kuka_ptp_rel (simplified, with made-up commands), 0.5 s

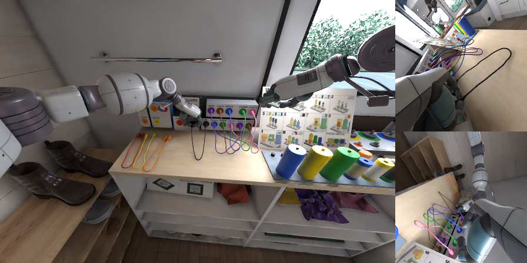R joints 147 75 -95 120 102 -49 -54, 707 -280 253, 64 -6 -77, 9 100 -1, 14, tips 24 34 133, 26 82 136, 9 54 93. L joints 128 31 -98 75 120 -53 -67, 887 28 49, 25 -3 -97, 11 99 -1, 0, tips 26 -44 133, 28 -72 135, 9 -56 78. Torso joints 289. Base. Head 0 35. Camera 262 0 455, 81 0 -58, 0 -100 0

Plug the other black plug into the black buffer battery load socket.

R: PTP_REL {A1 0.03, A2 0.07, A3 0.02, A4 0.07, A5 0.01, A6 -0.02, A7 0.00}
R: GRIP(13.8)
L: PTP_REL {A1 0.11, A2 0.35, A3 -0.04, A4 0.81, A5 -0.29, A6 0.21, A7 0.50}
L: GRIP(0.1)
L: SET_thumb({thumb_x -2.5, thumb_y 26.7, thumb_z 15.0})
L: SET_index({index_x -4.6, index_y -28.1, index_z 21.3})
